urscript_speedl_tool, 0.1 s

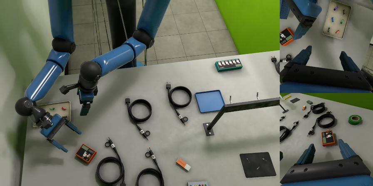R -278 922 284, 69 59 -42, -52 0 -86, 78. L -245 882 440, -33 94 -9, -25 1 97, 94. Base. Camera 991, 1 87 49, 100 -1 0

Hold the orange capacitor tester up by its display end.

speedl(in_tool([0.000, 0.000, 0.000, 0.00, 0.00, 0.00]), a=5) # right
rq_move(43) # right
speedl(in_tool([0.000, 0.000, 0.000, 0.00, 0.00, 0.00]), a=5) # left
rq_move(0) # left
set_base([0.017, -0.004, 0.02])
